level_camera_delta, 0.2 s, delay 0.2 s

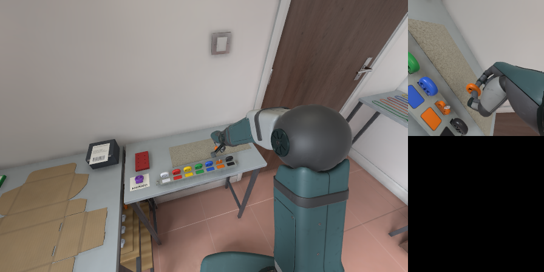R 74 616 558, 17 97 15, -45 -6 89, 2, tips 18 34 106, 18 57 108, 7 45 63. Base. Head 7 44. Camera 683, 0 69 72, 100 0 0

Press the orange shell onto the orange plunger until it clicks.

R512507449497518514499t500504498i501494497m500500500
